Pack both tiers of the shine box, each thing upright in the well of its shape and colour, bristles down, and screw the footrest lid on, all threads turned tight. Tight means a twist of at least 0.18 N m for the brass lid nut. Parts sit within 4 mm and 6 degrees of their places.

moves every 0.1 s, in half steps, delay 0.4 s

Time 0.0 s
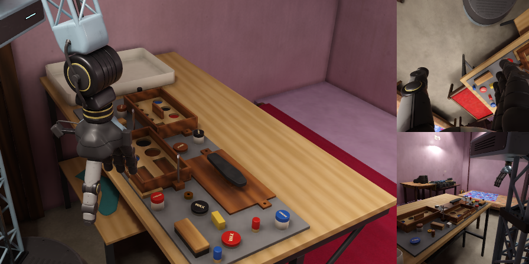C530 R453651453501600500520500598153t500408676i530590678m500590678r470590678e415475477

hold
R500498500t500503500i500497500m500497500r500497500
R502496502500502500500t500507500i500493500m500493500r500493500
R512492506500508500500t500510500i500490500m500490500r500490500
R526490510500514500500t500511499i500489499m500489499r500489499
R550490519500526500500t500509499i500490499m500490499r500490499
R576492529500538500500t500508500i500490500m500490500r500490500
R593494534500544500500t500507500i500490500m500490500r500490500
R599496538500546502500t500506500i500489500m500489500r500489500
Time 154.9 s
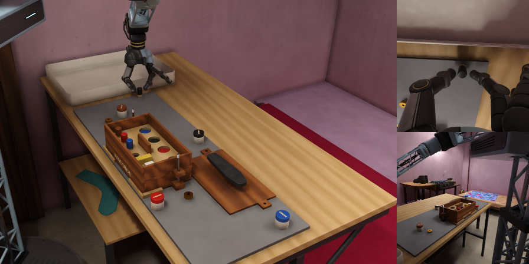C530 R441705698500600500586500551031t500472676i530625656m500526678r470625657e457572603

Rt500502500i500499501m500497499
Rt500505498i500496504m500493497r500496503
Rt500507497i500493506m500488495r500493506
R498484500t500508497i500493506m500487496r500493506
R498460498500496500500i500492506m500488496r500492506
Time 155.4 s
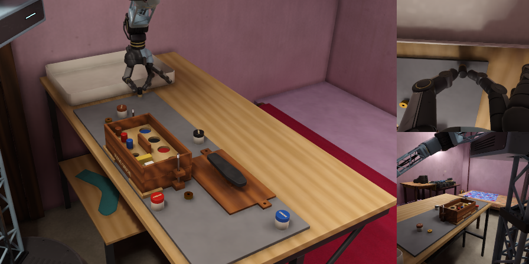C530 R441705698500600500586500551019t500478676i530625656m500520679r470625657e457572603

R500430494500492500500t500508497i500492506r500492506e516458478
R502408488500486500500i500492506r500492506
R506400474498482502500i500492505r500492505
R503400458498482502500i500492505r500492505
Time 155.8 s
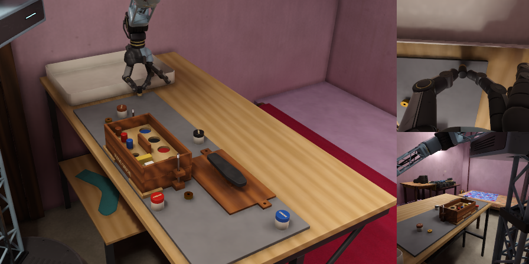C530 R441704698500600500586500551017t500478675i530619662m500518677r470619662e457571603

R507414438498482502500i500492505r500492505
R509432420498482502500i500492505r500492505
R510456404498482504500i500493504r500492504
R510476394498482504500
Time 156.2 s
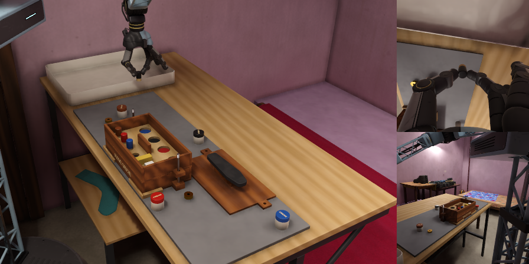C530 R441683694500600500580500560017t500479675i530609669m500518677r470608669e461559597

R512490390496482502500
R510498390496482502500i500498501r500497501e518482408
R510500390498482504500
R512500388498482502500
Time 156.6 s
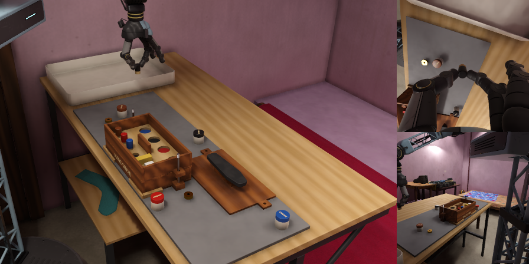C530 R443670676499600500571501571017t500479675i530600674m500518677r470599675e467545581

R510500388498482502500
R510500392498480502500
R510500392498482502500e496482408
R510500392498482502500
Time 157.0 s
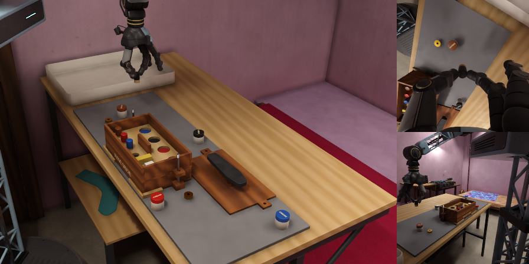C530 R445669652498600499560502580017t500479675i530598675m500518677r470595676e471540560

R510500390498482502500
R510500392498482502500
R512500392498482502500e480478406
R512500390498482502500e476482404
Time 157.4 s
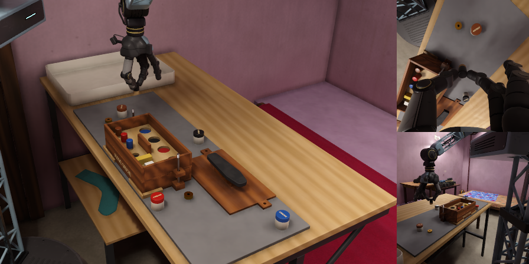C530 R448669628497600498548503588017t500479675i530598675m500518677r470595676e471534539

R510500390498482502500
R510500394500482502500
R510504394500482502500e463478415
R510508392498482502500e463484419
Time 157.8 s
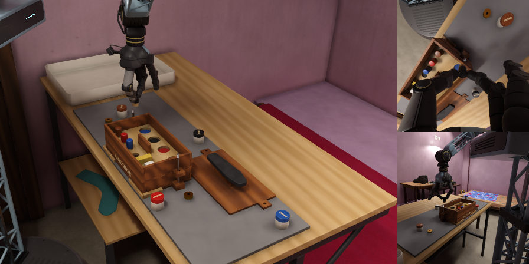C530 R450669604496600497535504594017t500479675i530598675m500518677r470595676e467529519

R510520396498484502500e467492433
R509536410500484502500e473506442
R507548430500486502500e490500482
R503554456498488502500e517476550
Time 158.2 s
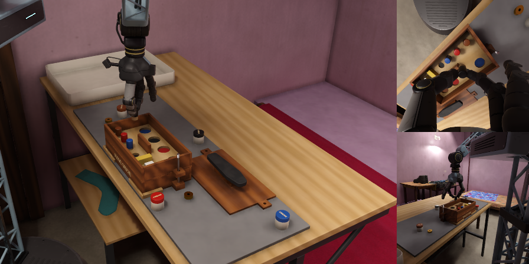C530 R452669583496600497523504597017t500479675i530598675m500518677r470595676e460523499

R504548480498492500500e525478568
R504538496498496500500e521502544
R500524496
hold
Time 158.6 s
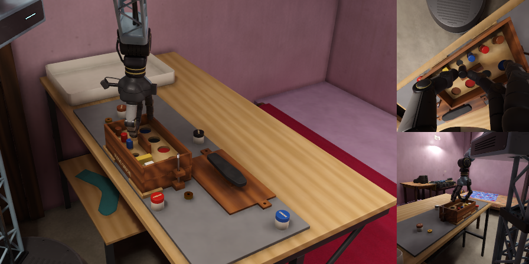C530 R454678562494600497510504599017t500479675i530598675m500518677r470595676e454523487

hold
hold
hold
hold
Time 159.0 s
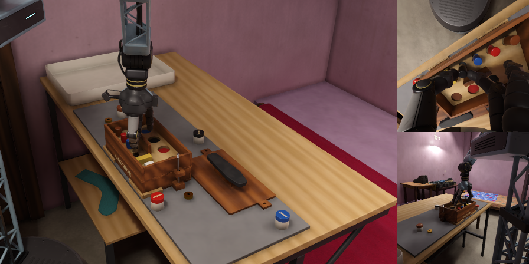C530 R454685560494600496507505600017t500479675i530598675m500518677r470595676e459522497

hold
hold
R500506498
R500512498502500498500
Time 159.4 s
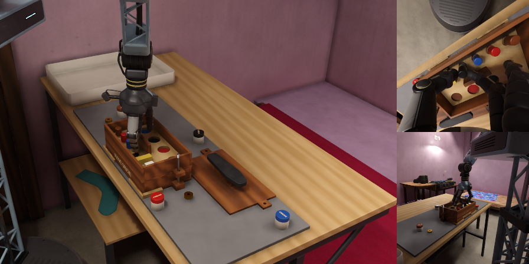C530 R454685560494600496506505600017t500479675i530598675m500518677r470595676e459522497

R500516500
R500514500
R500514500
R500512500
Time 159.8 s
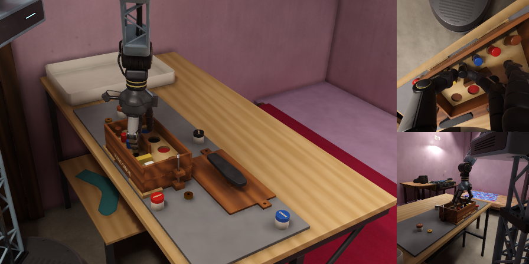C530 R454686560494600496506505600017t500479675i530598675m500518677r470595676e459522497

R500508500
hold
hold
hold
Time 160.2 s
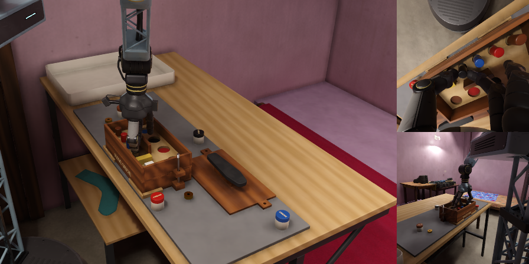C530 R454689560495600496507504600017t500479675i530598675m500518677r470595676e460525496

hold
Rt500504499m500494498
Rt500501500m500499500
Rt500499500m500501500
hold
Rt500499500m500500499
Rt500499500m500501500
R498490500t500499500m500501500
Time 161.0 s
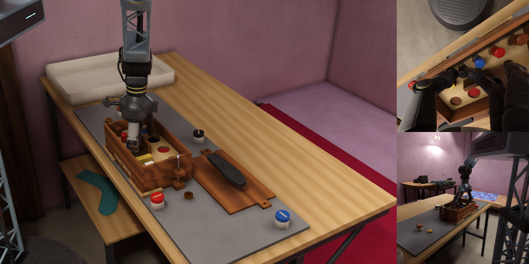C530 R454690560495600496507504600018t500478675i530598675m500519678r470595676e460526497

R498470500e490474494
R500454500502500496500e482460486
R498448500506500492500i500513492m500501500r500514493e474454474
R498458498506500492500t500499500i500520488r500520489
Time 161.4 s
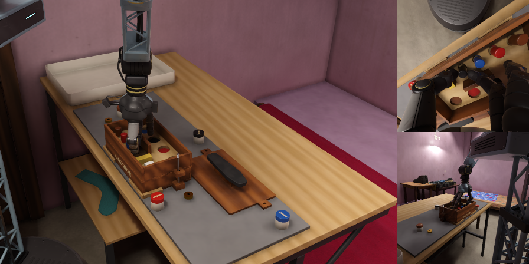C530 R454690560495600496507504600021t500477675i530598675m500521678r470595676e460526497

R498480498504500496500i500520487m500502500r500520488
R500496500i500515489r500515489
Ri500509493r500511491
Rr500508493
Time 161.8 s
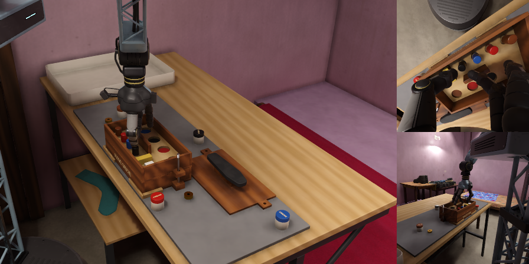C530 R454681560498600498507502600022t500476676i530600674m500521678r470597675e456519494

Ri500503497
Ri500502498
Ri500503497r500501499
hold
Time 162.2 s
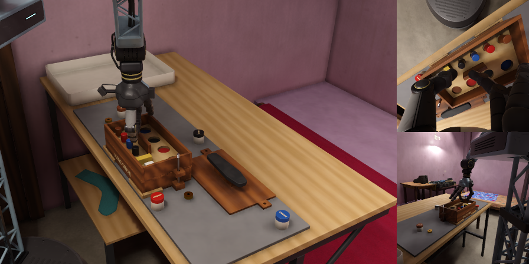C530 R454679560500600500507500600024t500475676i530621660m500523678r470619661e454516492

R500498500t500496500m500504500
R500496502t500492500i500504496m500507500
R496494510500504500500t500489500m500510500
R492490522500506500500t500491500m500509500
R489490546500512500500t500494500
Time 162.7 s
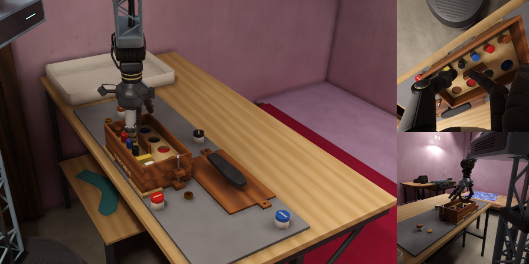C530 R454679560500600500507500600025t500475676i530622660m500523678r470624657e454516492

R481490574500518500500e525520538
R474494592500522500500m500501500e533532549
R472496598500524500500e535536559
R472498600500524500500e535538567
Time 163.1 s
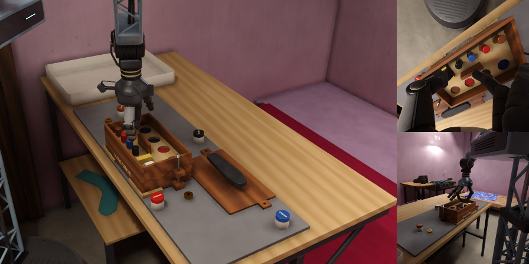C530 R453677564500600500510500599045t500465676i530622659m500533678r470624657e455516493

R472500600500524500500e533538569
R474500600500524500500e529538574
R474500598500524500500e525536578
R472500598500526500500e523536578
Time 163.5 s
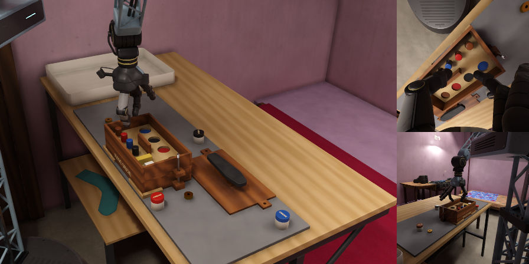C530 R448676584500600500528500596048t500464676i530622659m500535678r470624657e461522504

R474498600502526500500e519532578
R472500600502524500500e515534582
R472500598500524500500e511534584
R472502598500524500500e507534586
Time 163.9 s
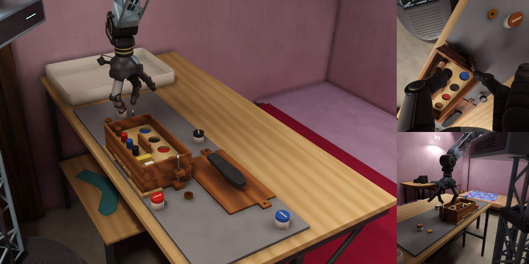C530 R442676606500600499545501589048t500464676i530622659m500535678r470624657e468530521

R474508598502524500500e503538586
R474518594502524500500e499542588
R475532588502524500500e497550582
R479544574502522498500e495554572
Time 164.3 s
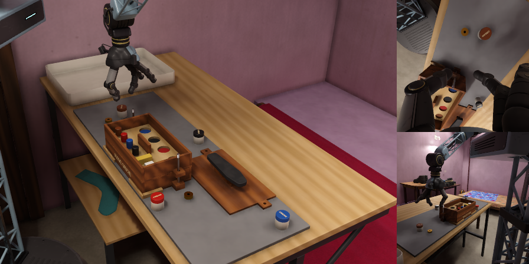C530 R436676628500600499562501578048t500464676i530622659m500535678r470624657e471538540

R487552550500518498500e495554554
R492550528502514500500
R498540512502510500500
R498526502502506500500
